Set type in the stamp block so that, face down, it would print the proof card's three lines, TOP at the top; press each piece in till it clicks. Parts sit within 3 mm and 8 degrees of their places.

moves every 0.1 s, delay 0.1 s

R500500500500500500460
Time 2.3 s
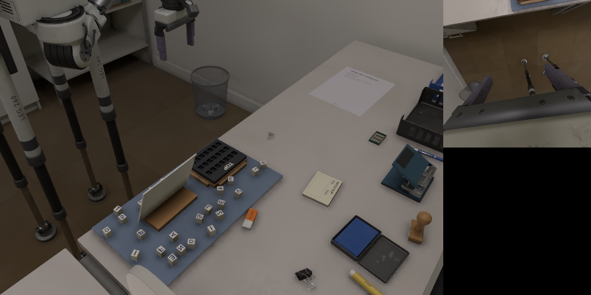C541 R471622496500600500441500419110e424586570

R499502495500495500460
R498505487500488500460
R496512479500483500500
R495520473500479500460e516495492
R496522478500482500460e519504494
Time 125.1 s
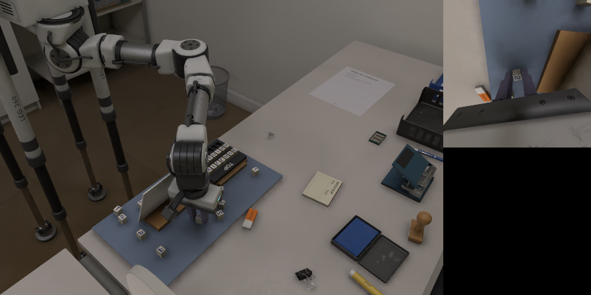C541 R489680389505599513406500535015e483616471

hold
R501495501500501500500
R502485502
R511476509500502500500
R525470521500505500500
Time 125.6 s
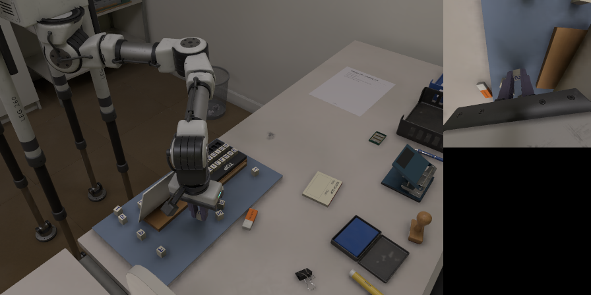C541 R491674390505599513407500537015e483613473

R532470536500507500500e504483533
R531473547500508500500e503483543
R520478554500510500500e500486553
R503484559500511500500e496489560
R484490557500511500500e493494559
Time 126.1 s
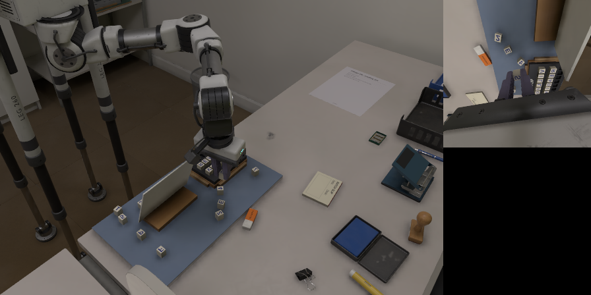C541 R503661416508599511415501552015e484605499

R466499551501510500500e490498555
R457509539501509501500e490501542
R458517526501507501500
R468520515501505501500
R482518506500503501500
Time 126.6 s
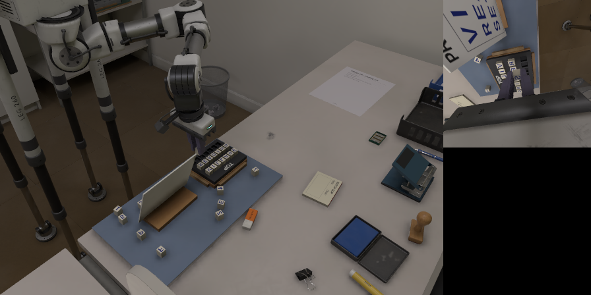C541 R484666435509599511424500565015e479607520

R492512501
hold
hold
R500501500
hold
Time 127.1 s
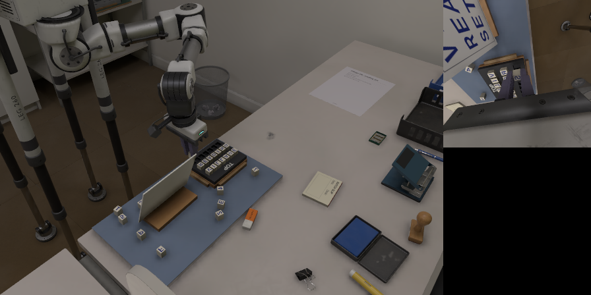C541 R483669436509599510424500566015e479609520

R500503500
R500507500
R500509500
R501509500
R501508500
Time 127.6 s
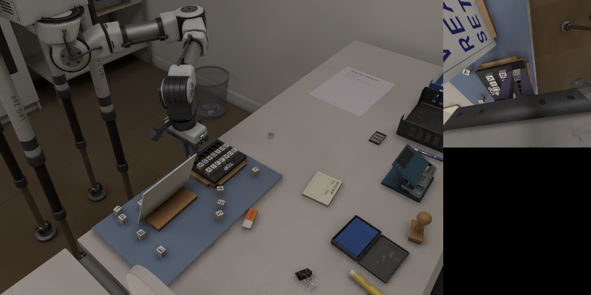C541 R483673436509599510424500566015e480611520

R500507500
R500506500
R500506500
R500504500
hold
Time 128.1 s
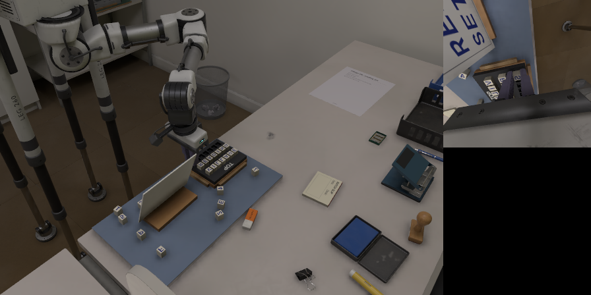C541 R483676436509599510424500565015e480613520

hold
R500504500
R500507500
R500508500
R500509500
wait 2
R500505500e500499499
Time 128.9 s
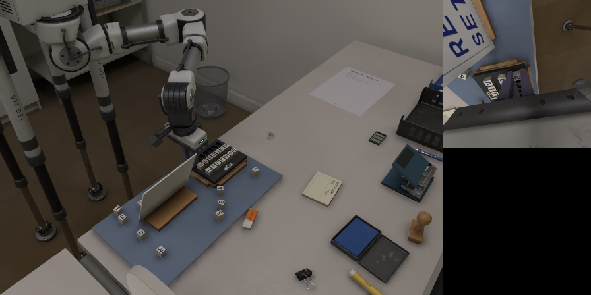C541 R483676436509599510424500565015e480613520

R500502500e500498500
R500501500e499498501
hold
hold
hold
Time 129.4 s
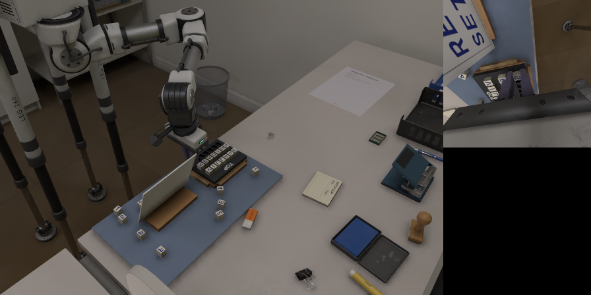C541 R483676436509599510424500565015e480612520

R500501500500500500510
R500501500500500500506
hold
hold
R500498500
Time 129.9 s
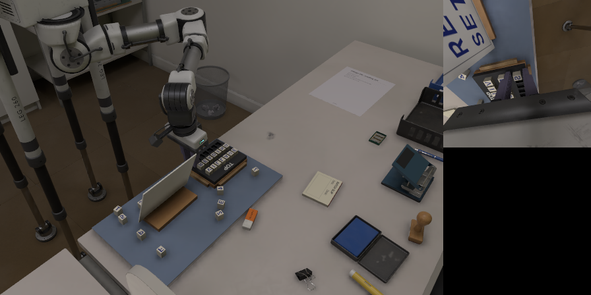C541 R483676436509599510424500565025e480612520

R500488500
R502478500
R513473496499496501500
R527475490498492502500
R542482479497489503500e506495481
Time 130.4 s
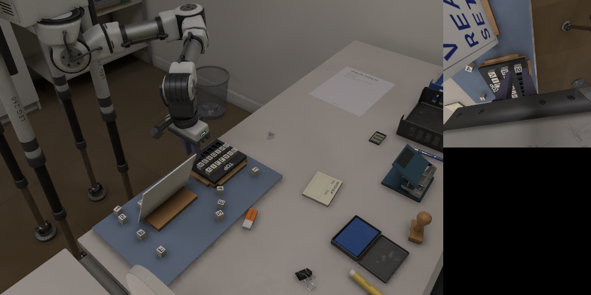C541 R487667434508599509422500562021e480608519

R551490468496486503500e509497469
R545499455495485502500
R530508446495485502500
R508515446496487501500
R492520454497490500500e503510464
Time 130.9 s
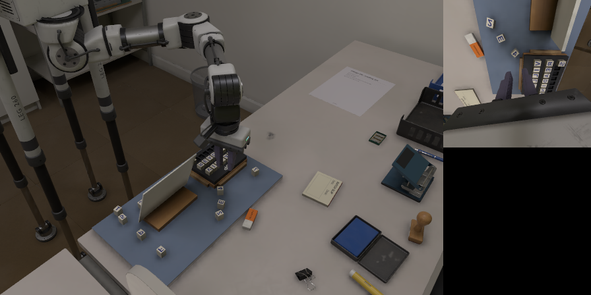C541 R506666410500600502408499538021e484612496

R489520470497494500500
R493516485498496500500
R496509495
hold
R500500500
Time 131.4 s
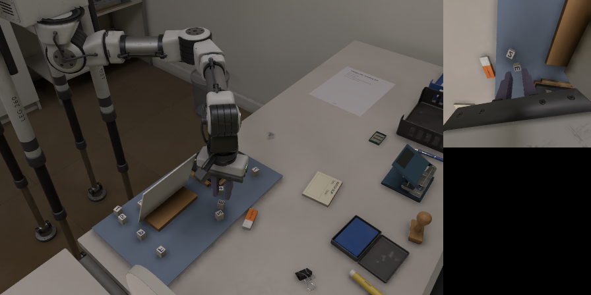C541 R503673401500600500405500532021e485615490

hold
R500501500
R500507500
R500513500
R500516500
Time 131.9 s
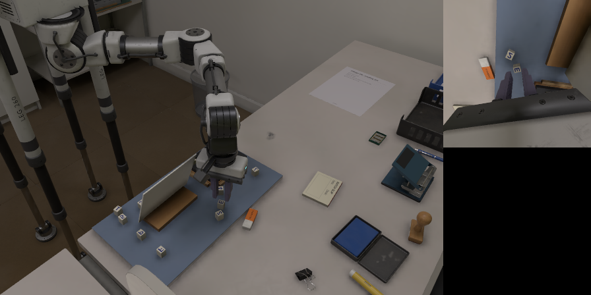C541 R503676401500600500405500532021e485616490

R500515500
R500510500
R500506500
hold
hold
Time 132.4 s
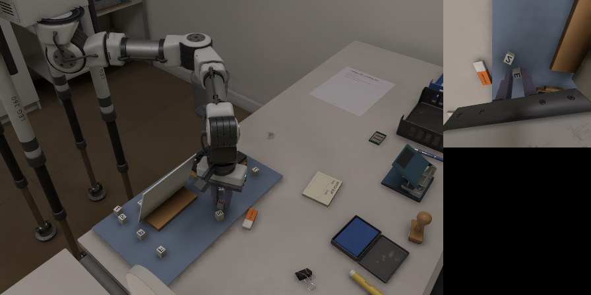C541 R503680401500600500405500532021e485619490

hold
R500500500500500500479
hold
hold
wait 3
R500495501
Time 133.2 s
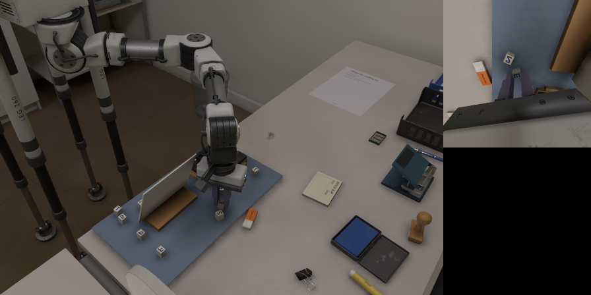C541 R503680401500600500405500532015e485619490

R502487502500501500500e501491501
R507480512500503500500
R516477528500506500500
R514478543500510500500e497488537
R502481553500512500500e493488550
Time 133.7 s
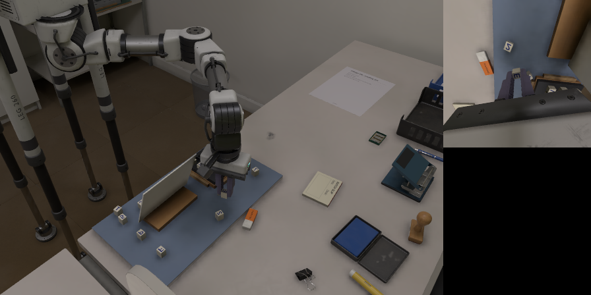C541 R508672410500600500408500538015e484614500

R485486555500513500500e489493555
R468491550501514501500e486497553
R459497540501513501500e486500543
R458503530501511501500e487501534
R466506520500509501500
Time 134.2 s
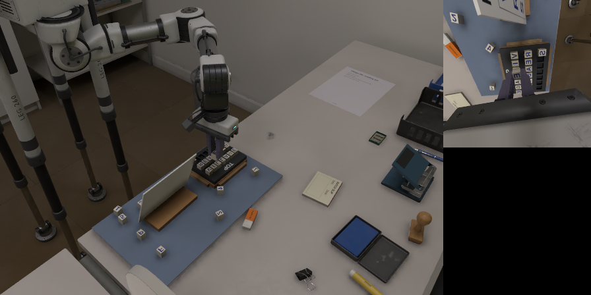C541 R492667437500600500421500561015e477612526

R478508511500506501500
R489506504500503500500
hold
hold
R500501500
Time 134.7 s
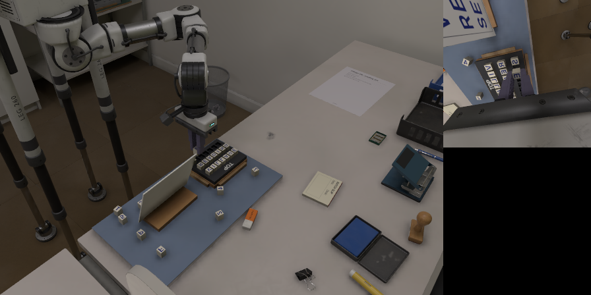C541 R486669440500600500424500565015e476614530

hold
hold
R500505499
R500511499
R500512500
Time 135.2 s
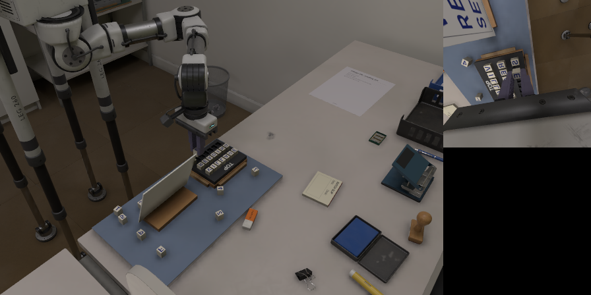C541 R486671440500600500424500565015e476615530

R500509500
R500506500
R500506500
R500506500
R500505500
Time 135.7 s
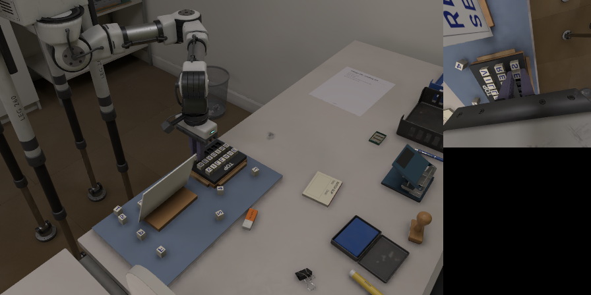C541 R486676440500600500424500565015e476617530

R500503500
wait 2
R500504500
R500507500
R500508500
R500509500
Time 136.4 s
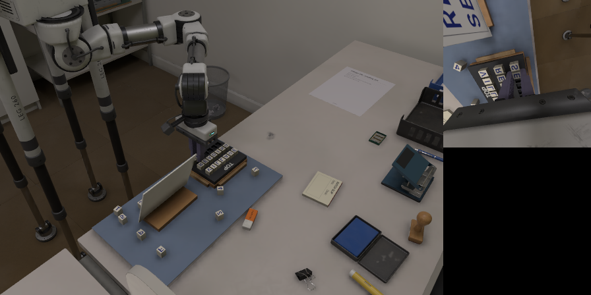C541 R486676440500600500424500565015e476618530

hold
hold
R500505500
R500502500e501497500
R500501500
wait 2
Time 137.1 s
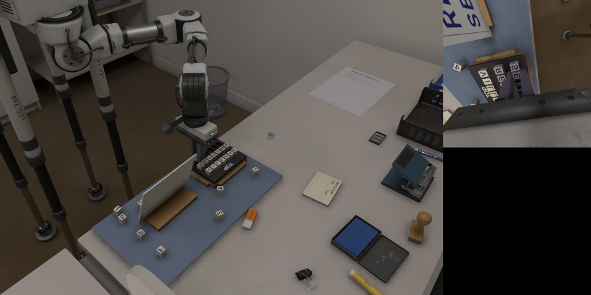C541 R486676440500600500424500565015e476617530

R500501500500500500510
R500501500500500500506
hold
hold
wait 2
R500494500
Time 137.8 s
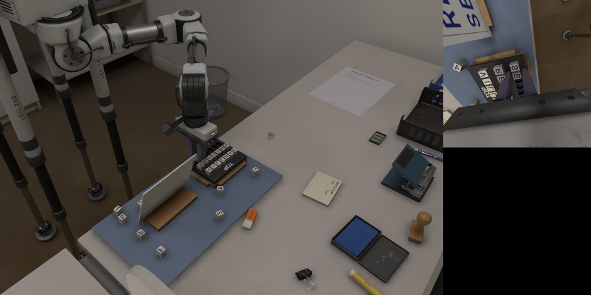C541 R486676440500600500424500565021e476617530

R500484500
R495478495500493500500
R485481486500480501500e505486488
R473487475500468501500
R461493464501459500500
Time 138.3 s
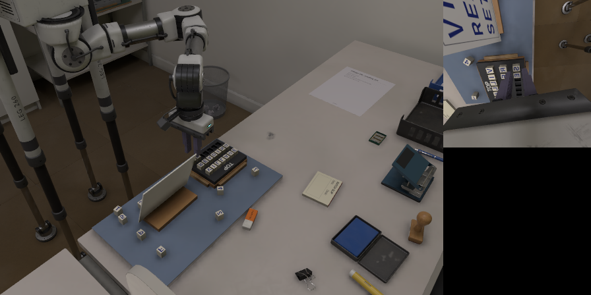C541 R480668434500600500409500542021e478612525

R453497456501455500500
R450501454500454500500e514491446
R450504453499453501500e510490442
R449506453499452501500
R452507456500454501500
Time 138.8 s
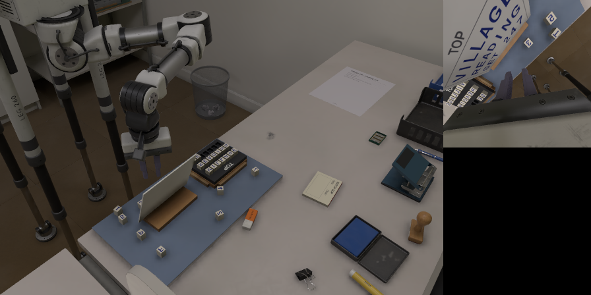C541 R450669406500600500413500451021e484607494

R458508461500457500500
R468509471500464500500e496498457
R481508483499476501500e497500477
R493506492499486501500e498501490
R498504497
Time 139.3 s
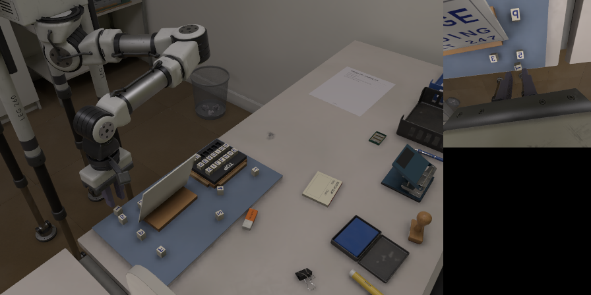C541 R438672396500600500445500416021e483607474

R500501499500499500500
hold
hold
R500506501
R500513501
R500515501
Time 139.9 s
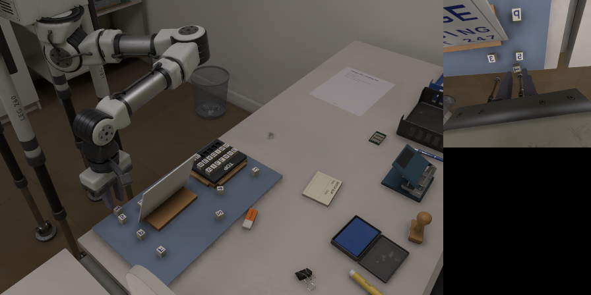C541 R438675395500600500446500416021e483609474

R500514500
R500510500
R500506500
hold
hold
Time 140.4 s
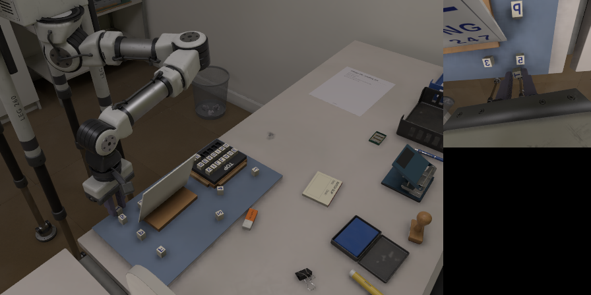C541 R438680396500600500446500416021e483611473

R500500500
hold
R500500500500500500479
hold
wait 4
R500498500
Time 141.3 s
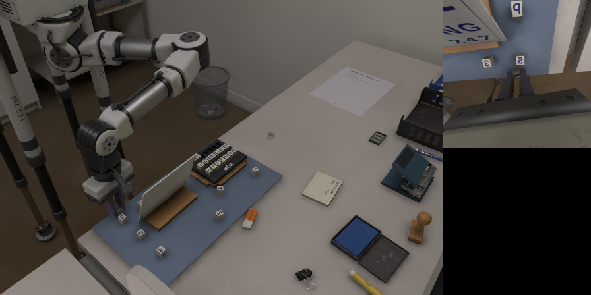C541 R438680396500600500446500416015e483611473

R501490501500503500500
R505481505500509500500
R519477518500522500500e503488528
R533477531500535500500e504488548
R543482540500541500500e502495559
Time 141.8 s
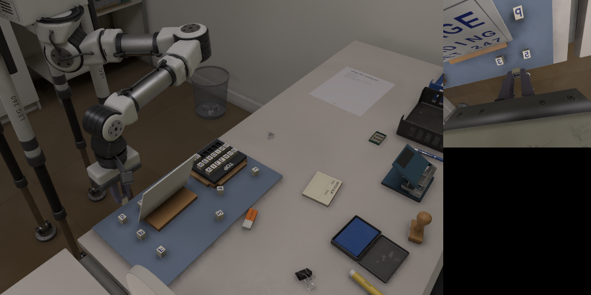C541 R448670405500600500418500443015e484607485

R547488545500543500500e498503563
R549492546500542500500e493504562
R549494546501542499500e490505558
R549496546501543499500e487506553
R548499545500543499500e485508547
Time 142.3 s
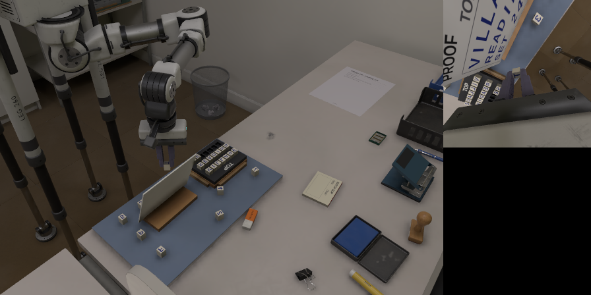C541 R473666428499600500401499512015e480609518

R544502541500541499500e485510539
R536505534500537499500e487509529
R524507521500527499500e492507516
R512506510500517499500e496503508
R504504504500508500500
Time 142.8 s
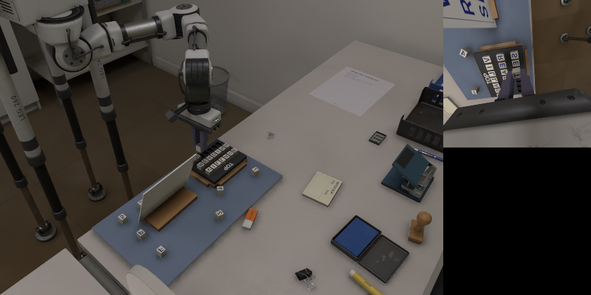C541 R489668443500600500423500564015e474613533

hold
hold
hold
R500506499
R500511499
R500511500
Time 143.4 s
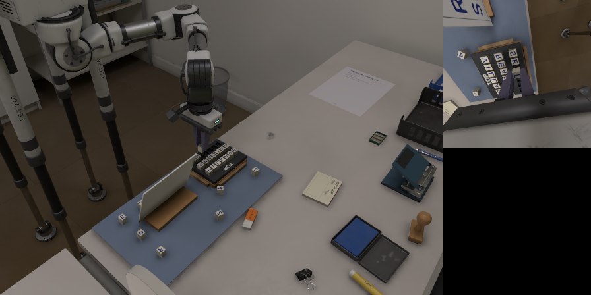C541 R489670443500600500424500565015e474615533

R499508500
R500507500
R500507500
R500506500
R500505500
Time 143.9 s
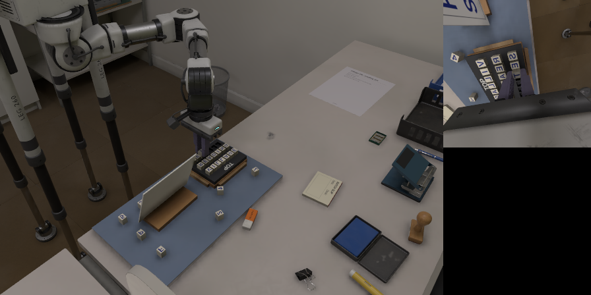C541 R489675443500600500424500565015e474617533

R500503500
hold
hold
R500504500
R500507500
R500508500
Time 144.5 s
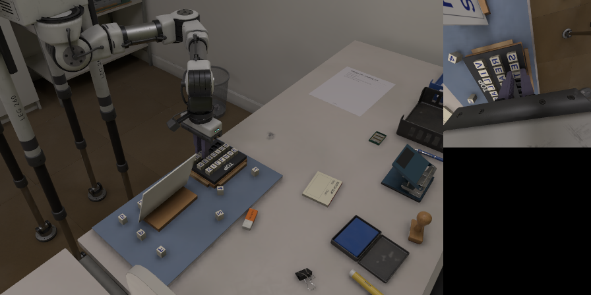C541 R489676443500600500424500565015e474618533

R500508500
R500509500
R500508500
R500505500
R500502500
R500501500
R500501500500500500500
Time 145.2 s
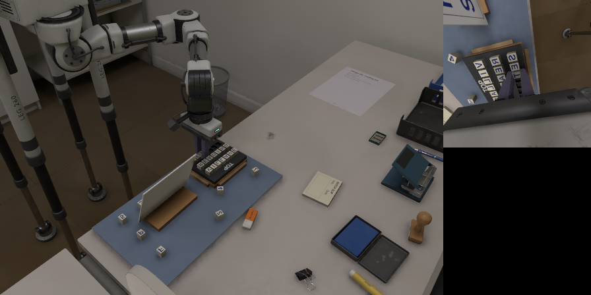C541 R489676443500600500425500566015e474618533

hold
hold
R500501500500500500510
R500501500500500500506
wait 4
R500494500e501494499
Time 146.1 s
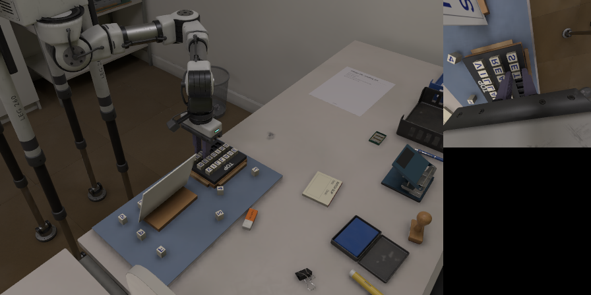C541 R489676443500600500425500566021e474618533

R500485500
R502478496501496500500
R507475489501488499500
R515478476502478499500e512481472
R523484460503468499500
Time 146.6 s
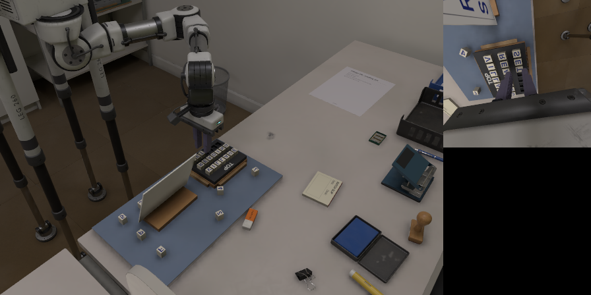C541 R492666440501600501417500555021e477611526

R526490447504463499500
R525496442505462499500
R519502440505462499500e510495430
R512508439504462499500e504497430
R505513444503465500500
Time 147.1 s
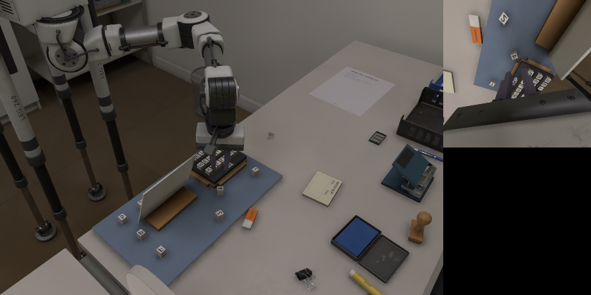C541 R503663410498600509401499489021e484607489

R498518454503469501500
R494520469502477501500
R495518484501487500500
R498512494500494499500
hold
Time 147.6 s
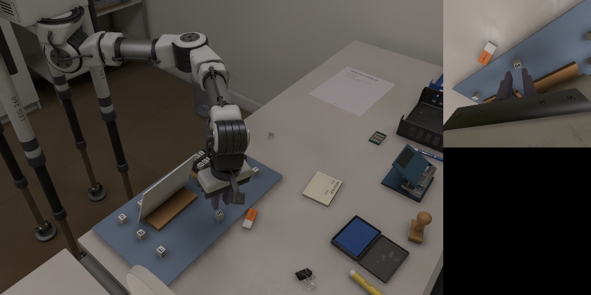C541 R502672392493599512415500448021e483612472

R500502500500500500500
hold
hold
R500506500
R499513500
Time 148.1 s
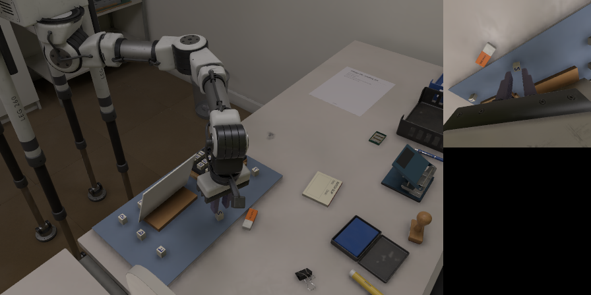C541 R502674392493599512415500448021e483613472

R499516500500499500500e500504502
R500514500
R500510500500500500500
R500506500
R500502500
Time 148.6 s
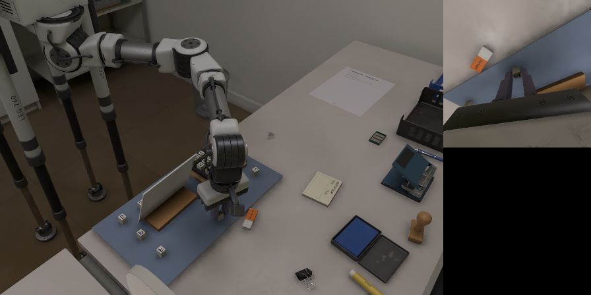C541 R501680392493599512415500447021e483616472

hold
hold
R500500500500500500479
hold
hold
hold
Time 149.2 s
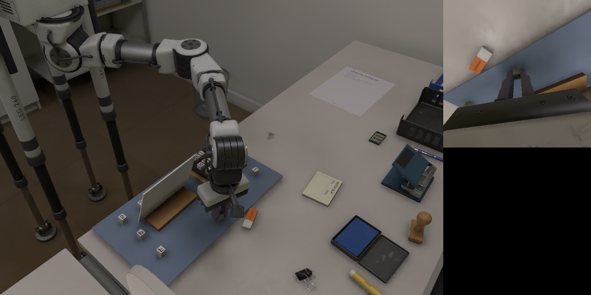C541 R501680392493599512415500447015e483616472

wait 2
R500496501500501500500
R501488502500502500500
R506480511500509500500
R512477527500519500500
R514478542500527500500e504486538
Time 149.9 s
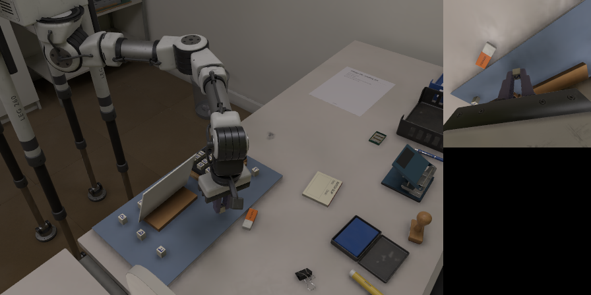C541 R504673398495599513408500461015e484612478

R512483553500531500500e502484550
R506488559500533500500
R498492561501534500500
R491494560501534500500
R483497558500533501500e485495562
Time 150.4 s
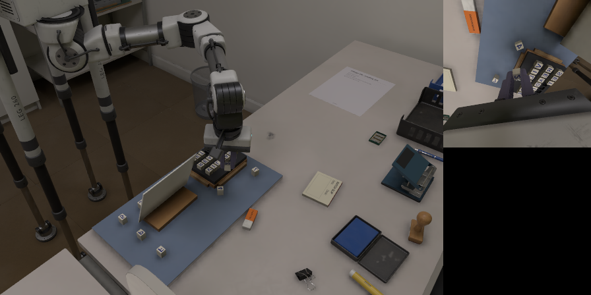C541 R505666432504599513404500528015e482607509

R479500551500531501500e482496557
R476503542501528500500e482499547
R479506529501522500500e485501535
R486507516500515501500
R493506507500509501500
